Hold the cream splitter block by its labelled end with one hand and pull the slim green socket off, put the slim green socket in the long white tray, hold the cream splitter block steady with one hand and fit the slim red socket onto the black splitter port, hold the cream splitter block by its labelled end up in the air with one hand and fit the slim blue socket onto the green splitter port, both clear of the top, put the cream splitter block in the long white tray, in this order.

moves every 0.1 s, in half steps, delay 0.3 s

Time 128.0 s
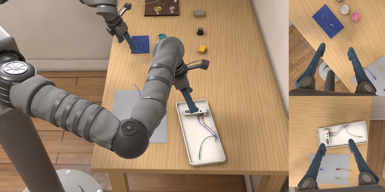C547 R530730456532595504512500401079e481672374 L468746559524594523565502424079e381663583

done
